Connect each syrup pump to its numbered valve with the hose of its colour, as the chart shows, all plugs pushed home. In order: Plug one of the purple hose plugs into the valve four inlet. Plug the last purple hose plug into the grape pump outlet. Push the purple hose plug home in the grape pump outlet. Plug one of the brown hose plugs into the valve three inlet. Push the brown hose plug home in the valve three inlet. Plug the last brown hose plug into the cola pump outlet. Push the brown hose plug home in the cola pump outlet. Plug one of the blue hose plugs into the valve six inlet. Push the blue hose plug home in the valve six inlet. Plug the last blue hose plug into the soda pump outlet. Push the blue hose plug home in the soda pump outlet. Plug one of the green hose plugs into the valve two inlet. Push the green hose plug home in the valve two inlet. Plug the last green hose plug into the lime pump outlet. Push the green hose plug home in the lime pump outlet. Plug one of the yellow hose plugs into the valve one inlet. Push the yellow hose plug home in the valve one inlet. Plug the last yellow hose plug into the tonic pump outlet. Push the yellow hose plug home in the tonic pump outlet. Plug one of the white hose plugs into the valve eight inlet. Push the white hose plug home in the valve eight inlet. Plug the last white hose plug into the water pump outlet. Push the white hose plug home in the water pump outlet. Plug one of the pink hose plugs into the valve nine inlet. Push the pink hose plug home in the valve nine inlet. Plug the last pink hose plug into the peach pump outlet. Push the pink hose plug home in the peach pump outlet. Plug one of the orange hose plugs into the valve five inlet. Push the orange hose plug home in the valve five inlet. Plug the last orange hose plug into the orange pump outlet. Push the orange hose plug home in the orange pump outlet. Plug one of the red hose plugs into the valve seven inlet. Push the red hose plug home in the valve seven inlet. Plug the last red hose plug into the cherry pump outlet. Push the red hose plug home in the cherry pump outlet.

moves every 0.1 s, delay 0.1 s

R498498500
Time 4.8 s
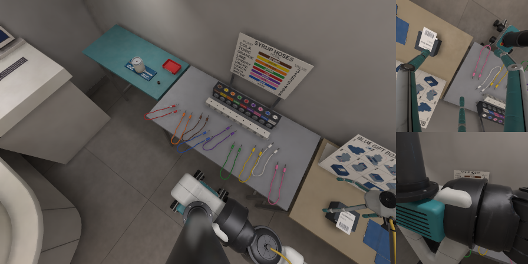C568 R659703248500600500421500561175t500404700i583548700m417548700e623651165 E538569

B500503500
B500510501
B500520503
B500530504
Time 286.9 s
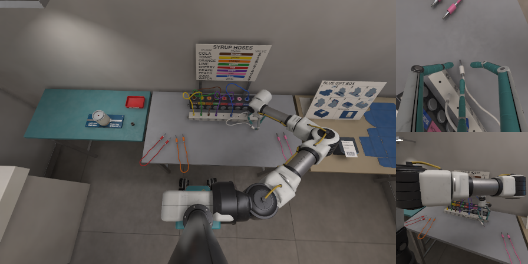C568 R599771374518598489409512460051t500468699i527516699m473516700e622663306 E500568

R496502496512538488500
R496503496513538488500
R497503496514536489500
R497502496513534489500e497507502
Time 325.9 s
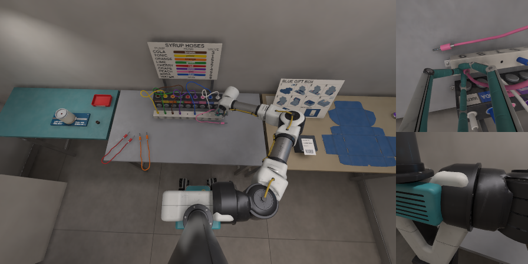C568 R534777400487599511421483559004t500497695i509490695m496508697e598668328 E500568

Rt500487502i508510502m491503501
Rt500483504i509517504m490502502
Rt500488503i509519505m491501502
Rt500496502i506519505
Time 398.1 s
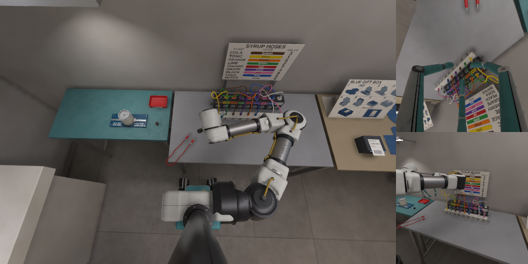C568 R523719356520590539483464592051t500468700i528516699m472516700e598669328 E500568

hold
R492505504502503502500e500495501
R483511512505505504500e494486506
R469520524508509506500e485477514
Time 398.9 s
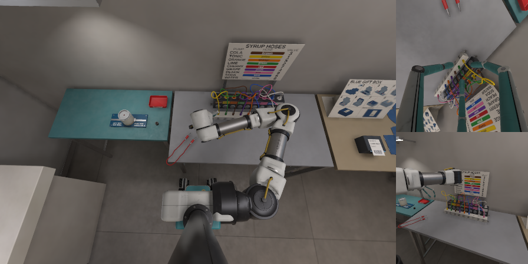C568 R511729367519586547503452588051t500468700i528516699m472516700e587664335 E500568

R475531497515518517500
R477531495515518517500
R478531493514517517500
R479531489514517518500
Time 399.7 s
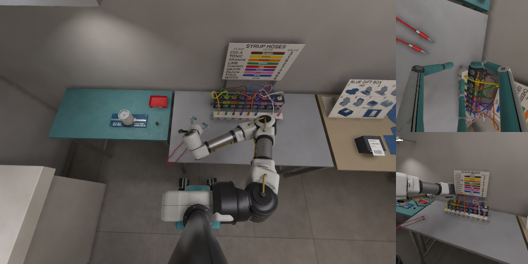C568 R497748365510575566553440560051t500468700i528516699m472516700e578689332 E500568

R489525478513515521500e500557465
R492521475512514521500e504562455
R495517474512514521500e505562448
R496514473510516517500e496560446
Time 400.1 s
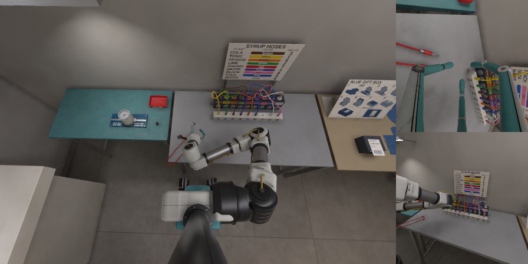C568 R493756359505567574576449541051t500468700i528516699m472516700e577708322 E500568

R496512474508519512500e481558446
R492513476505523506500e463556446
R488515480503525503500e449559434
R484521485502526500500e437556425
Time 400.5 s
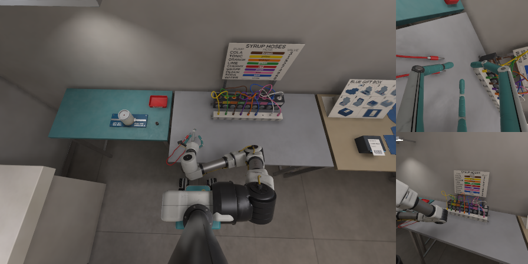C568 R491760351511561578590460519051t500468700i528516699m472516700e571727305 E500568

R482527488501527499500e431546424
R482532493501526499500e432530438
R481533497500524499500e437517454
R484530500500519500500e448508466
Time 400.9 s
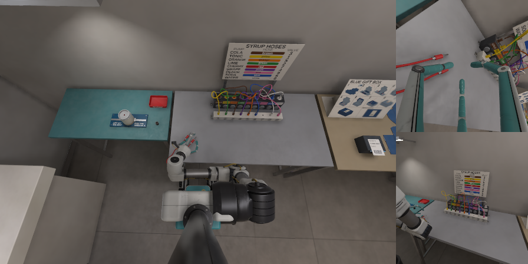C568 R488769347534560572591460491051t500468700i528516699m472516700e550744282 E500568

R487525501500514500500e459504473
R492516501501508500500e475502482
hold
hold
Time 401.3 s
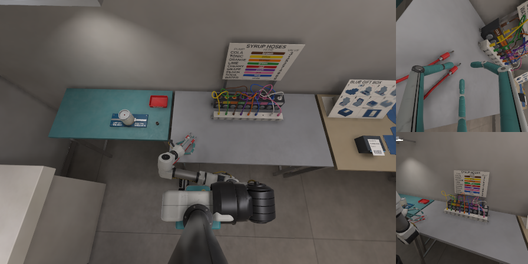C568 R485778347547560564588460473051t500468700i528516699m472516700e535746272 E500568

R499500499500500500500
hold
R499499499
R500502501t500505500i497498501m504498500
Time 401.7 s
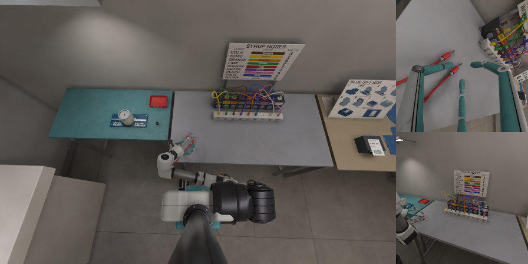C568 R485778347548560564587460472051t500468700i528516699m472516700e534746271 E500568

R503511504500502501500t500506500i496498501m504497500e497501492
R505519506499503501500t500506500i496498500m504497500e494502485
R504523505t500506500i495497500m504497500e491502480
R502521503t500506500i495497500m505498500e491502480
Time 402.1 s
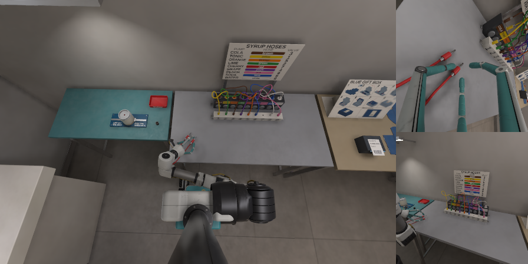C568 R486784349549561562587460471038t500476700i523513700m477513700e532746267 E500568

R501517501t500506500i495497500m505498500e493502483
R500512500t500506500i495497500m504498500e494501487
R499507499t500506500i495497500m504497500e495501489
R499504499t500506500i495497500m504497500e495500491
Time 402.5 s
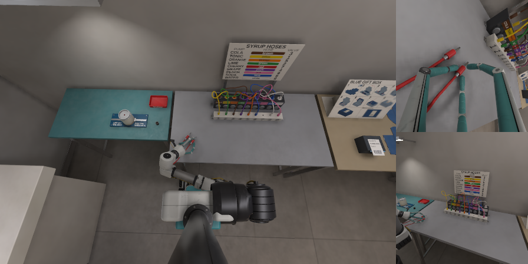C568 R487788349549561562587460470024t500484700i517510700m483511699e530747263 E500568

Rt500505500i495497500m503497500
R500502499t500505500i495497500m503497500
Rt500499500i495497500m498499500
R501502499i495497500
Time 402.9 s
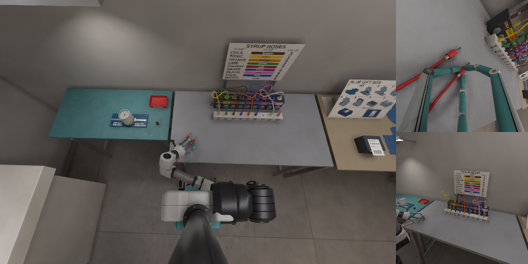C568 R487789349549561562587460471013t500490700i510506700m487510700e529747261 E500568

Ri495497500
Rt500506498i494497497m505494498
R500502499t500511496i488494494m512491496
Rt500516494i482490491m518487493
Rt500515495i481490492m516488493
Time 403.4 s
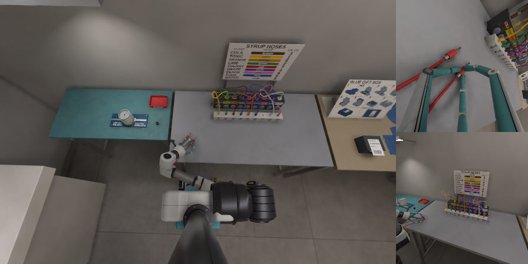C568 R487789350549561562587460471011t500490699i509505699m488510699e529747261 E500568

Rm516487493
R500499499
R500496499t500513495
R500490499
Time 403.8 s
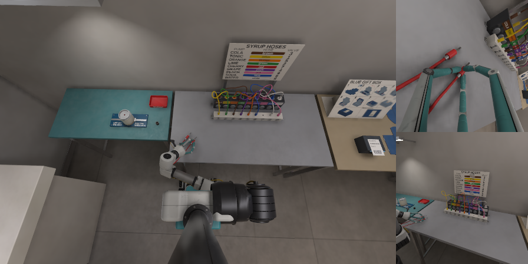C568 R487789350549561562587460471010t500491699i508505699m488510699e529747261 E500568

R500482499
R500473499499496498500t500510497i490495496m512489495e501501494
R501465499497489496500t500509497i491495496m511490495e503502485
R505461502495480493500e513504481
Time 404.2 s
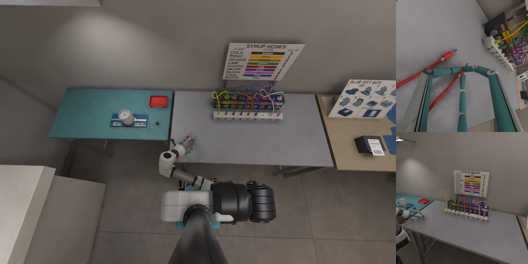C568 R487783349548561563587459473009t500491699i507504699m488510699e529747260 E500568

R511460506493473490500
R518464513491468487500
R521469518490465485500
R523475521489465483500
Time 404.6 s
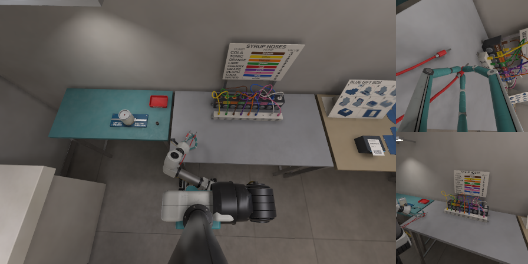C568 R490771353534563570586449504009t500490699i507504699m487509699e537748257 E500568

R523480522489466480500e550497529
R523484522489467477500t500512496i490494495m513488494e546494534
R522487523488469475500t500513495i488493494m515487493e542491538
R522489522488470474500t500515495i486492494m517487493
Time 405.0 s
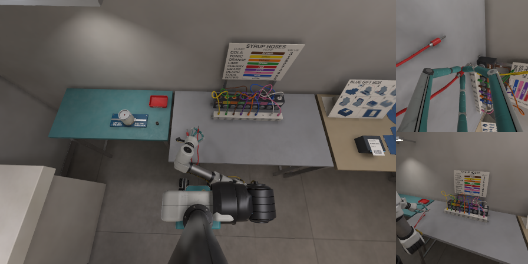C568 R498764361520566572558433546009t500490699i506503698m487509699e556747268 E500568

R522490521487471473500t500513496i489494496m515488494
R523490519487472472500t500510496i493496497m512490495
R523491518486473471500
R524492516485475471500e526480539
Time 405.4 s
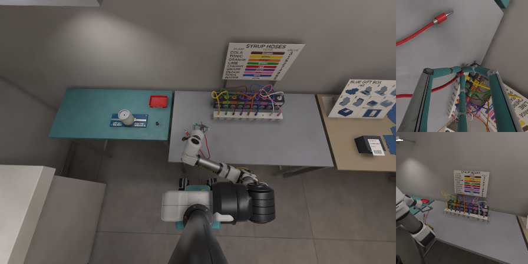C568 R504762367518570569522429566009t500490699i506503698m487509699e564744277 E500568

R525493514484475471500t499510497
R526493511483476471500
R528494509482476471500
R529495508480477472500
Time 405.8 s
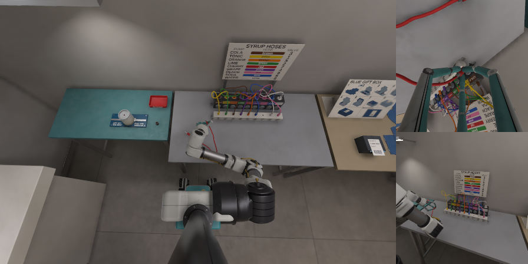C568 R513760372524575562479442578009t500490699i506503698m487508699e572737289 E500568

R530496506479477472500t499511496i494496498
R530496505478478475500e523471532
R528497503479479477500e532456541
R531497503478480479500t499512496i493495497m514489494e537445544
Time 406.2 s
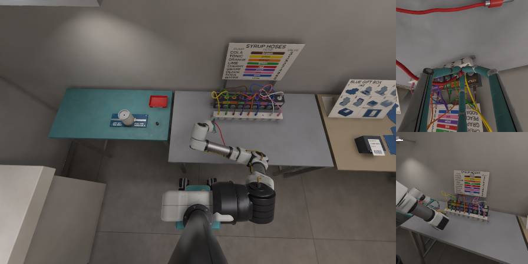C568 R524760373533579551444473578009t500490699i506503698m487509699e578729299 E500568

R535497502476479480500t499513495i491494496m516488493e537444538
R541497503473478481500t499515494i489493495m517487492e537445530
R547497503472477483500t499515494m518487492e540439525
R556497503475480486500t499515494e546440514
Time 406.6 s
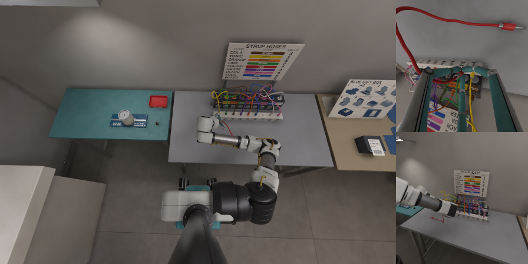C568 R536760373541583539423508564008t500491699i506503698m487509699e589712312 E500568

R564497502483488492500t499514495e552450495
R570498500e554464477
R572498500t499512496i493495498m515488494e554472466
R572498500t499510497i496496499m512490495
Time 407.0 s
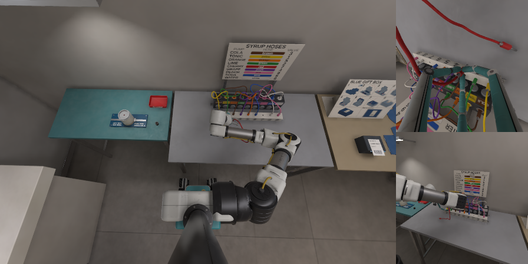C568 R561760374544585529417526549008t500491699i506503698m487509699e609693310 E500568

R572498501t499510496m513489494
R572498501t499511496i495496498
R572498501t499511496
R572498503
